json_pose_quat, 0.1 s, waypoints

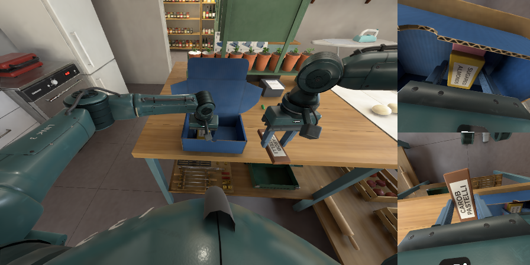R 391 -190 159, 1 0 -100, -14 99 0, 47. L 532 31 26, 26 1 -96, -3 100 0, 72. Base. Head 6 46. Camera 110 8 471, 69 7 -72, 10 -99 0
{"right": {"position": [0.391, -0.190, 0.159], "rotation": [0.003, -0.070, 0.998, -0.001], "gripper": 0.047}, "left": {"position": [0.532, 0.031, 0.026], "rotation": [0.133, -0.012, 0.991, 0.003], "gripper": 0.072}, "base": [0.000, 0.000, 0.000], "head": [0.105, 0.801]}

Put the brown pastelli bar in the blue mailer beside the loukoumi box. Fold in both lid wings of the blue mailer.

{"right": {"rotation": [0.001, -0.077, 0.997, -0.001], "gripper": 0.042}, "left": {"position": [0.528, 0.033, 0.076], "rotation": [0.135, -0.013, 0.991, 0.002]}, "head": [0.110, 0.800]}
